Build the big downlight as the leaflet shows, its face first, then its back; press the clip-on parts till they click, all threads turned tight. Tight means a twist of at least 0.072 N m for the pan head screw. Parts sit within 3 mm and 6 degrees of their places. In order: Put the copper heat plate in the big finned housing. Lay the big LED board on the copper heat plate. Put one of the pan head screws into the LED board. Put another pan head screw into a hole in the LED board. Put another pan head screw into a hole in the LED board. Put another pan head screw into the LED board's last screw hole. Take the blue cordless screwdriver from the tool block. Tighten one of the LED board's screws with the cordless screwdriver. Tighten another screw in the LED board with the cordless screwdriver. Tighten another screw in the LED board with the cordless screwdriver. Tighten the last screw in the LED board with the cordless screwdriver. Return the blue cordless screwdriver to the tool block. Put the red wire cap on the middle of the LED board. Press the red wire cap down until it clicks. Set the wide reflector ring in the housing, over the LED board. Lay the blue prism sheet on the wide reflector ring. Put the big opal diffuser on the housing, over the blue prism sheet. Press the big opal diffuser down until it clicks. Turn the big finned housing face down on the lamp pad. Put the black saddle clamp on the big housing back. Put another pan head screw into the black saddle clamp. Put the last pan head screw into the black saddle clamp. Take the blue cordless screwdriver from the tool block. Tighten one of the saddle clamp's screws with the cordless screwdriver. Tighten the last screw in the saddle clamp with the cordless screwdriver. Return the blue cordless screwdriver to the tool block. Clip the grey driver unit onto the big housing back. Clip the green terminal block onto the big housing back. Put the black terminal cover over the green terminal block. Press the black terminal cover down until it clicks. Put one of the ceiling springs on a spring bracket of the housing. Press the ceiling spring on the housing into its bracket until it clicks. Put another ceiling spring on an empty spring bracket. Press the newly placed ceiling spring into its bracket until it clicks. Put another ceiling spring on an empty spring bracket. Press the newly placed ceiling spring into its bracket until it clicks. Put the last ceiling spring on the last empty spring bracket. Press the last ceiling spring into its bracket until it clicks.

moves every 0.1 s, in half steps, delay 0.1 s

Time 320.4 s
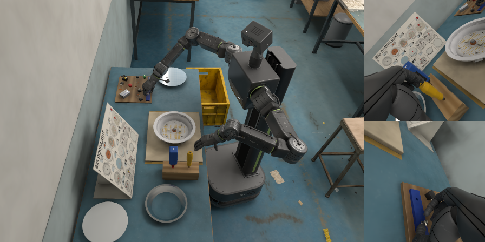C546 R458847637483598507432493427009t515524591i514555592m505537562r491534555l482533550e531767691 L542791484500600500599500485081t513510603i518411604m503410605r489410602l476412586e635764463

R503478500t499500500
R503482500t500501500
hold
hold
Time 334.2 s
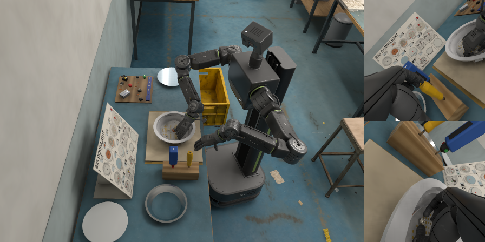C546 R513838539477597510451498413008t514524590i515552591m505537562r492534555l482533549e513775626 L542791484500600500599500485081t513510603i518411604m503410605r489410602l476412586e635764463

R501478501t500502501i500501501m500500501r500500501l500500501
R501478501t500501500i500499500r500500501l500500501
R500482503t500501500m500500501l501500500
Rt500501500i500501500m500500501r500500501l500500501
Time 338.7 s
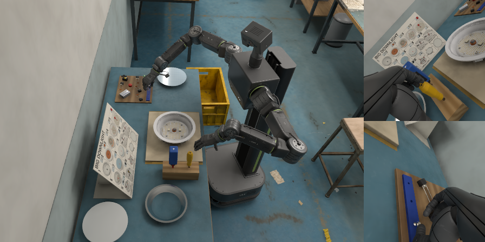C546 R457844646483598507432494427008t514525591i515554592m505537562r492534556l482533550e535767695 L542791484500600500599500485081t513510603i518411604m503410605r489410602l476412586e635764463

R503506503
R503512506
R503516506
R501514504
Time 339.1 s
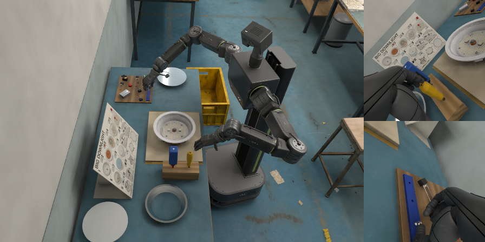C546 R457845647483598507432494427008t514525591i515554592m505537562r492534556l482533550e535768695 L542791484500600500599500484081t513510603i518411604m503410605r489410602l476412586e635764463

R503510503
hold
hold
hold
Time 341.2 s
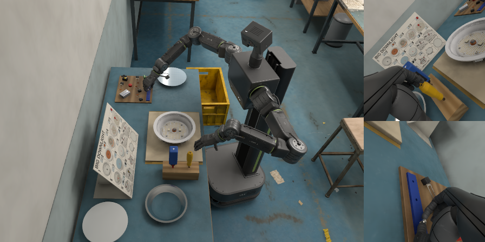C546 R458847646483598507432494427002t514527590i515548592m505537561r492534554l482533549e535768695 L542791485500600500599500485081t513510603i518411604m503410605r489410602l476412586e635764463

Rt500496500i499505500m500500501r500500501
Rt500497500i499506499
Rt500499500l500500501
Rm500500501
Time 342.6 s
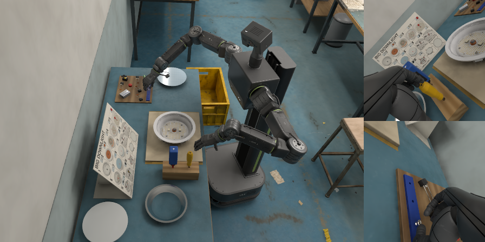C546 R458844646483598507432494427009t514524590i515555591m505537562r492534555l482533550e536767696 L542791484500600500599500485081t513510603i518411604m503410605r489410602l476412586e635764463

R501496499
hold
hold
R503506500
R503514503
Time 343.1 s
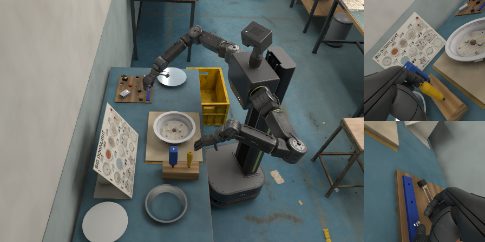C546 R458844646483598507432494427009t514524590i515555591m505537562r492534555l482533550e536767695 L542791484500600500599500484081t513510603i518411604m503410605r489410602l476412586e635764463

R503518503
R503516503
hold
R503504500
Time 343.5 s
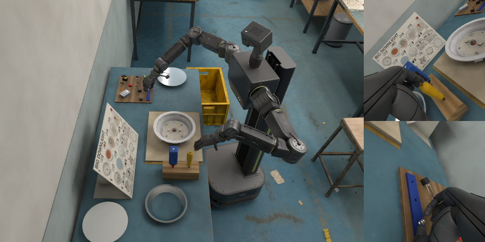C546 R458847647483598507432494427009t514524590i515555591m505537562r492534555l482533550e535768695 L542791484500600500599500485081t513510603i518411604m503410605r489410602l476412586e635764463

hold
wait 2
Rt500502500i500498500
Rt500504500i500495500
hold
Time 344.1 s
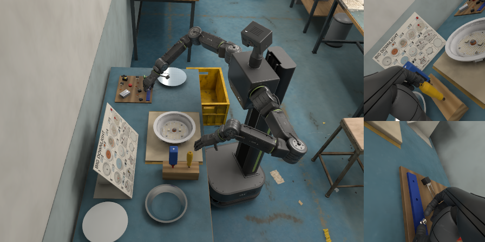C546 R458847646483598507432494427007t514525590i515554591m505537562r492534555l482533550e535769695 L542791484500600500599500485081t513510603i518411604m503410605r489410602l476412586e635764463

Ri500495500
Rt500502500i500495500
Ri500495500
Rt500502500i500495500
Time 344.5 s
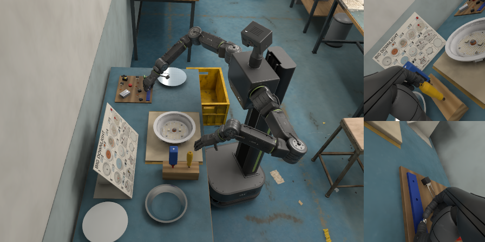C546 R458847646483598507432494427001t514529590i515548592m505537562r492534555l482533550e535769695 L542791484500600500599500485081t513510603i518411604m503410605r489410602l476412586e635764463

R501500501t500500499i500499499
Rm500500498r500500499l500500499
R501498501t501502499i501498499r500500498l500500498
R501494501m500500498
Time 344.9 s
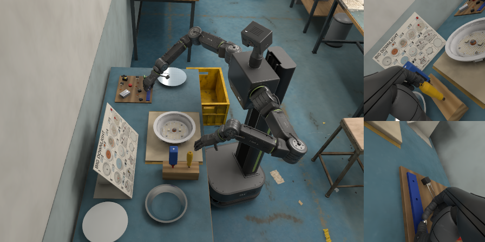C546 R458847647483598507432494427001t514528590i516547591m506537561r492534555l482533550e535769695 L542791484500600500599500485081t513510603i518411604m503410605r489410602l476412586e635764463

R503490500i500498500m500500498
R503486500
R503484500i500499500r500501499l500501499
R503484500t500501500
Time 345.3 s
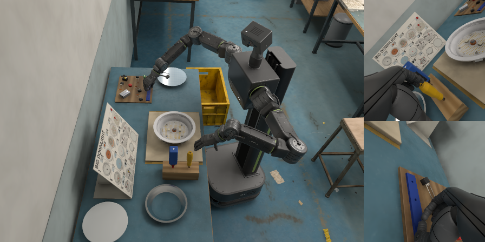C546 R458846647483598507432494427000t515530590i516545591m506537559r492534553l482533548e536768695 L542791484500600500599500484081t513510603i518411604m503410605r489410602l476412586e635764463

R501488499i500499500
Rt499504501i500498500m500500503r500499503l500499503
Ri500498500r500499503
R501498501t500504501
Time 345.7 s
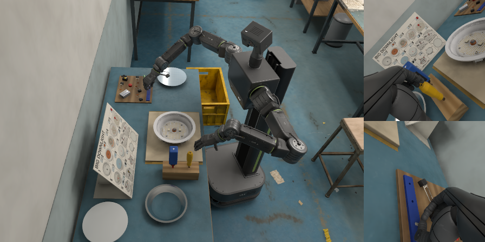C546 R458844646483598507432494427000t514532590i516544592m506536560r492534554l482533549e536768696 L542791484500600500599500485081t513510603i518411604m503410605r489410602l476412586e635764463

Rt500500499
Rt501501499i501497499m500500499r500500499l500500499
Rt501502498l501500498
Rt500501499i500500499
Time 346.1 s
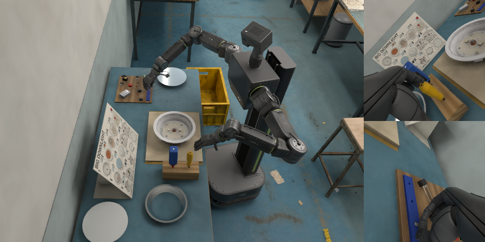C546 R458844647483598507432494427000t515533590i517543592m506537561r492533555l482533550e536768696 L542791485500600500599500484081t513510603i518411604m503410605r489410602l476412586e635764463

Rt500496500i499506500m500500501l501500500
Rt500492501i498510500r500500501l500500501
Rt500492500i498510500
hold
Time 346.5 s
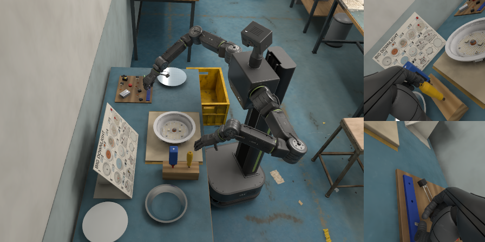C546 R458844647483598507432494427004t515527591i515551592m506537562r492533555l482532550e536768696 L542791484500600500599500485081t513510603i518411604m503410605r489410602l476412586e635764463

hold
Rt500499500i500501500
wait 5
R501498501499502501500
hold
hold
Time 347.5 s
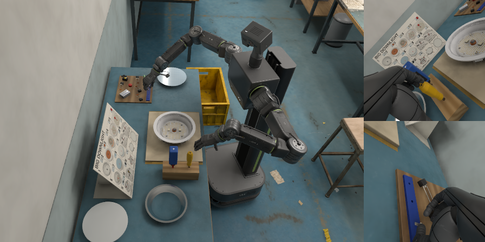C546 R458844647483598507432493427008t514525590i515554592m506537562r492533555l482532550e536768696 L542791484500600500599500484081t513510603i518411604m503410605r489410602l476412586e635764463

R503500500500500500500
hold
hold
R500498503496494493500
R499498504489488486500
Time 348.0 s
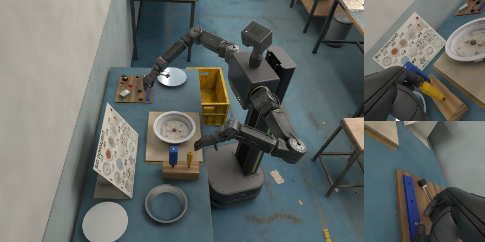C546 R458844647484598507432494427008t514525590i515554592m506537562r492533555l482532550e536768696 L542791484500600500599500485081t513510603i518411604m503410605r489410602l476412586e635764463

R497498506484484482500
R496498504483484480500
R496496504483484480500
R496496504482484479500
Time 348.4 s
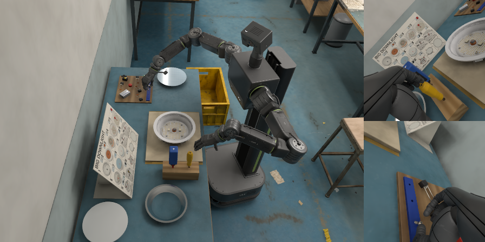C546 R457844647495600497438494422008t514525590i515554592m506537562r492533555l482532550e535771694 L542791485500600500599500485081t513510603i518411604m503410605r489410602l476412586e635764463

R496496504482482479500
R497498503483484480500
R499498501489488486500
hold
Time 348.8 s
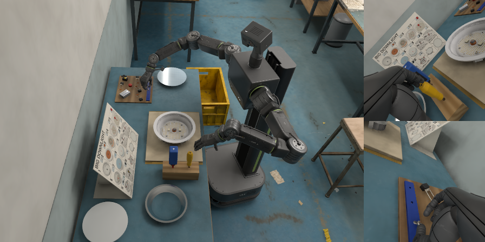C546 R457844648507599487445493417008t514525590i515554592m506537562r492533555l482532550e531775690 L542791485500600500599500485081t513510603i518411604m503410605r489410602l476412586e635764463

hold
hold
hold
hold
R501500501496512496500
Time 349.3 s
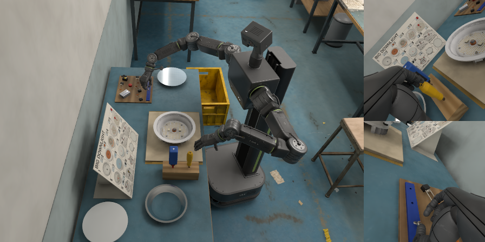C546 R457844648508599487446493416008t514525590i515554592m506537562r492533555l482532550e531775689 L542791485500600500599500485081t513510603i518411604m503410605r489410602l476412586e635764463

R501500501490522490500
R503502503486530486500
R503502503484532484500
R503502503483534483500
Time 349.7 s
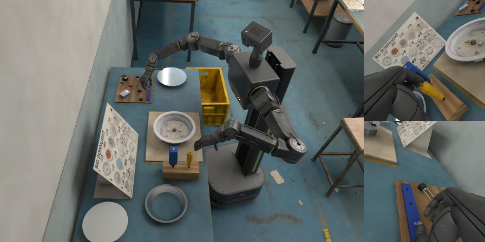C546 R457844648513597479434492426008t514525590i515554592m506537562r492533555l482532550e532776690 L542791485500600500599500484081t513510603i518411604m503410605r489410602l476412586e635764463

R504504501483534483500
R504504501484534484500
R504504501484532484500
R504504501487524490500
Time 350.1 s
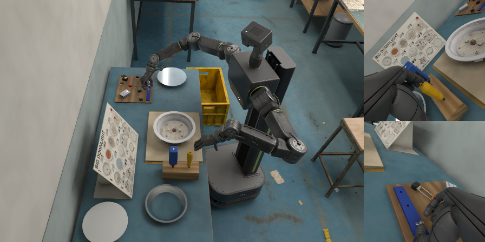C546 R458845647516593467420493441008t514525590i515554592m506537562r492533555l482532550e534777692 L542791485500600500599500485081t513510603i518411604m503410605r489410602l476412586e635764463

R504506501492514494500
R503508500
R501508499499502499500
R501506499
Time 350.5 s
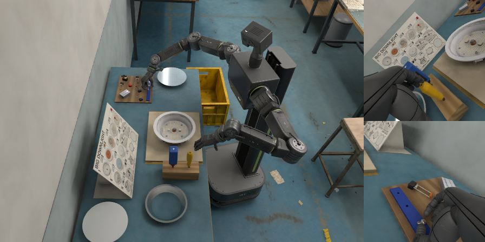C546 R458846647517591462416493446008t514525590i515554592m506537562r492533555l482532550e534777692 L542791485500600500599500485081t513510603i518411604m503410605r489410602l476412586e635764463

hold
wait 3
Rt500503500i500497500
Rt500505500i500495500
hold
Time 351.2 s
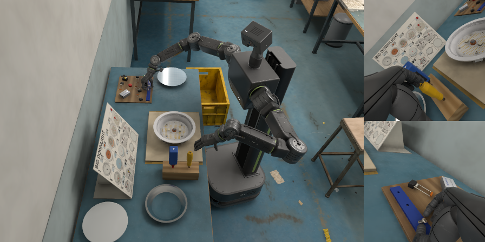C546 R458847647517591462416494446005t514527590i515552592m506537562r492533555l482532550e534778692 L542791485500600500599500485081t513510603i518411604m503410605r489410602l476412586e635764463

Ri501495500
Ri501495500
Rt500502500i501495500
Rt500499499i500499499
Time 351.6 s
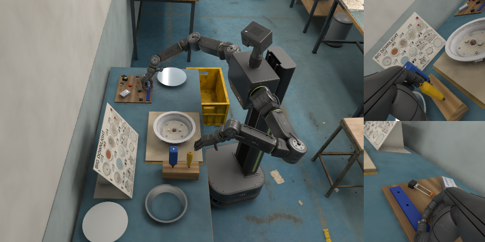C546 R458847647517591462416494446000t514529591i516547592m506537562r492533555l482532550e534778692 L542791485500600500599500485081t513510603i518411604m503410605r489410602l476412586e635764463

R501500501m500500499r500501499l500501499
Rm500500498r500501498
R500498503t500502500i500498500l500501498
R500494503i500497500m500500498
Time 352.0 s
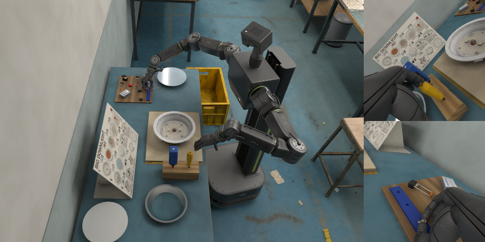C546 R458847647517591462416494446001t514528590i515547591m506537560r492534554l482533549e534778692 L542791484500600500599500485081t513510603i518411604m503410605r489410602l476412586e635764463

R499492504r500500499
R499488504
R500486503t500502499
R501484501
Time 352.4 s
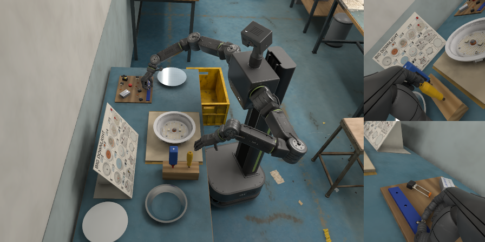C546 R457845648517591462416494446000t514529590i515546592m506537559r492534553l482534548e534777692 L542791485500600500599500484081t513510603i518411604m503410605r489410602l476412586e635764463

R501486501
hold
hold
R503498500
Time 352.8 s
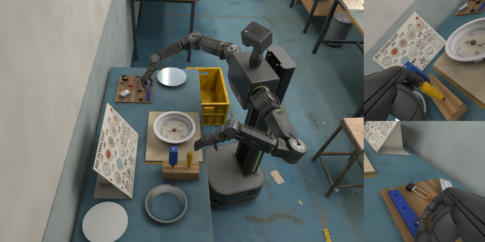C546 R457844648517591462416494446000t514529590i515546592m506537559r492534553l482534548e534777693 L542791485500600500599500485081t513510603i518411604m503410605r489410602l476412586e635764463

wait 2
R506488492503496503500
R510478479504492504500
R517466458510484507500
R523460438511480508500
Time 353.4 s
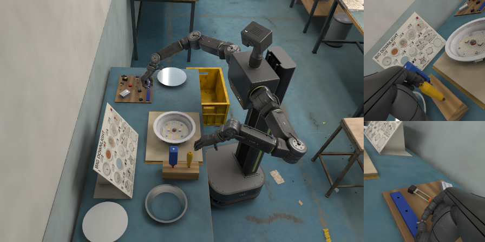C546 R458841645517592465418493443000t514529590i515546592m506537559r492534553l482534548e535775694 L542791485500600500599500485081t513510603i518411604m503410605r489410602l476412586e635764463

R527456422514474511500
R530454414513472513500
R532456411514472514500
R532458408514472514500e480472483
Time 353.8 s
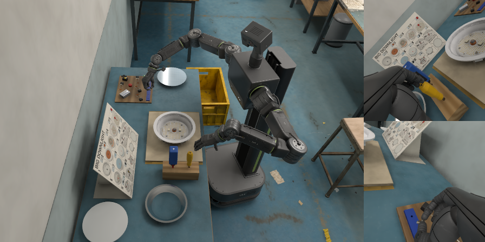C546 R463834632514596476428493431000t514529590i515546592m506537559r492534553l482534548e534770693 L542791484500600500599500485081t513510603i518411604m503410605r489410602l476412586e635764463

R532462408513470516500e475470477
R532462408511470514500e472472472
R534464407510470516500e472476469
R534466407510472516500e472480466
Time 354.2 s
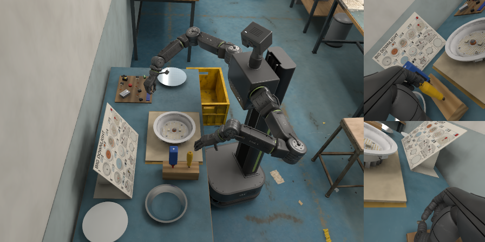C546 R467828616509598485442493419000t514529590i515546592m506537559r492534553l482534548e529766689 L542791484500600500599500485081t513510603i518411604m503410605r489410602l476412586e635765463

R534470407509472517500
R534472407509472517500
R532474405507472518500
R535476405507472518500
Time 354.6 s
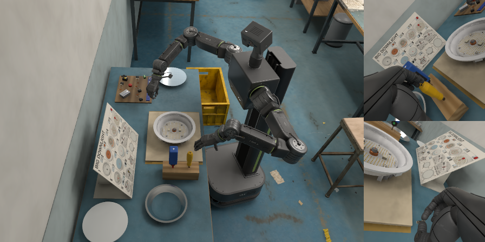C546 R472823600501600491457493410000t514529590i515546592m506537559r492534553l482534548e524763683 L542791484500600500599500485081t513510603i518411604m503410605r489410602l476412586e635764463

R535480405506470520500e466484443
R535482405506470520500e467482442
R535486405506470520500e467484436
R534488404503472520500e469488432
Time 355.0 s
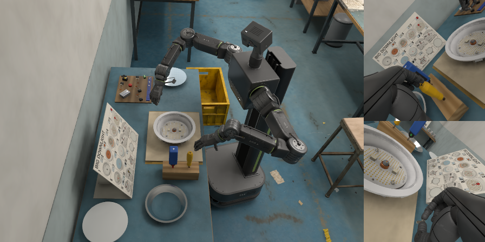C546 R478820584491599495474493404000t514529590i515546592m506537559r492534553l482534548e519760673 L542791484500600500599500485081t513510603i518411604m503410605r489410602l476412586e635764463

R534492404503472520500i501497498e472494432
R535498405501472521500e474496429
R535504405500472520500e476500425
R534510407500472520500e479506425
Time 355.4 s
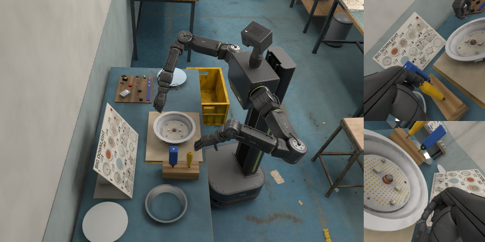C546 R483820567480598494491492401000t514529590i516546592m506537559r492534553l482534548e514759661 L542791484500600500599500485081t513510603i518411604m503410605r489410602l476412586e635764463

R534516409500472520500e481508422
R534524409497470520500
R532534414496470521500
R531542418496472521500
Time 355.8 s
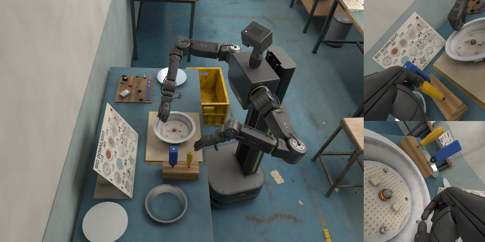C546 R488824551470595490509492401000t514529590i516546592m506537559r492534553l482534548e511761648 L542791484500600500599500485081t513510603i518411604m503410605r489410602l476412586e635764463

R528548429496474518500
R523550441494476517500
R517542458496482513500
R511534472496486510500
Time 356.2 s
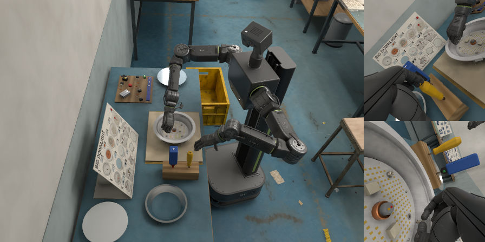C546 R491832540463591483524492403000t514529590i516546592m506537559r492534553l482534548e511767638 L542791484500600500599500485081t513510603i518411604m503410605r489410602l476412586e635764463

hold
R504508496
hold
hold
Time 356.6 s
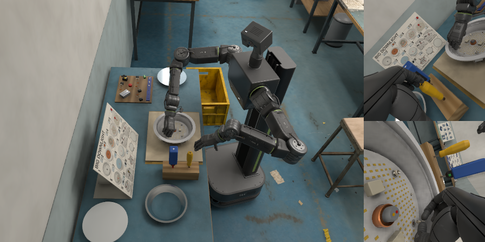C546 R492834538462590481527491404000t514529590i516546592m506537559r492534553l482534548e511769637 L542791484500600500599500484081t513510603i518411604m503410605r489410602l476412586e635764463

hold
hold
hold
R500500506
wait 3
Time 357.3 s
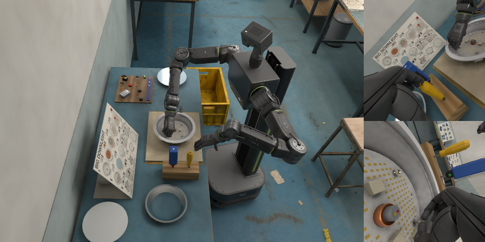C546 R492835538462590481527491404000t514529590i516546592m506537559r492534553l482534548e511769637 L542791484500600500599500484081t513510603i518411604m503410605r489410602l476412586e635764463

R503498503
hold
Rt501502499i500498499
R503498503499500501500
R501498501497500506500
R503500503496500510500
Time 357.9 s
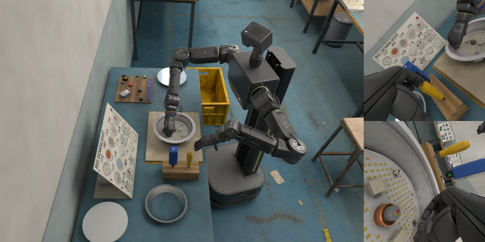C546 R492834538461590480527491404000t515529590i516546592m506537559r492534553l482534548e511769637 L542791484500600500599500485081t513510603i518411604m503410605r489410602l476412586e635764463

R503502503494502514500e501516507
R503502503493502516500
R503502503493502518500
R501502504493502518500
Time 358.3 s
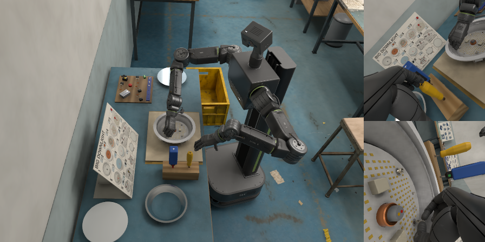C546 R492835538453586478527490404000t515529590i516546592m506537559r492534553l482534548e511773639 L542791484500600500599500484081t513510603i518411604m503410605r489410602l476412586e635764463

R501500501492502517500
R500500503493502513500
hold
hold
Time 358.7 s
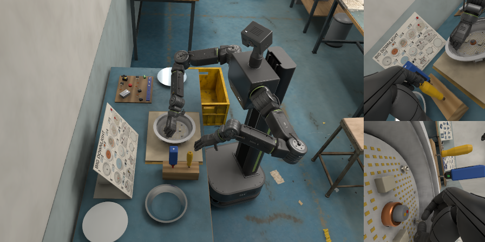C546 R491835538446581476527489404000t515529590i516546592m506537559r492534553l482534548e513779642 L542791484500600500599500484081t513510603i518411604m503410605r489410602l476412586e635764463

hold
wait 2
R499500501
hold
R500502500
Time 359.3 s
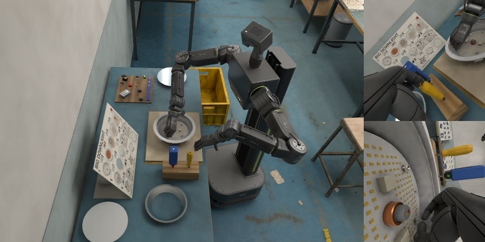C546 R491835538446581475527489404000t515529590i516546592m506537559r492534553l482534548e513779642 L542791484500600500599500485081t513510603i518411604m503410605r489410602l476412586e635764463

R501504501
R503504503
R503504503
R504504504
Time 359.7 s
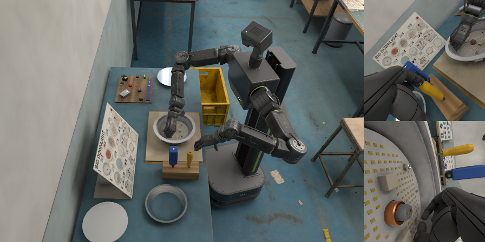C546 R491836538446581475527489404000t515529590i516546592m506537559r492534553l482534548e513780642 L542791484500600500599500484081t513510603i518411604m503410605r489410602l476412586e635764463

hold
hold
hold
hold
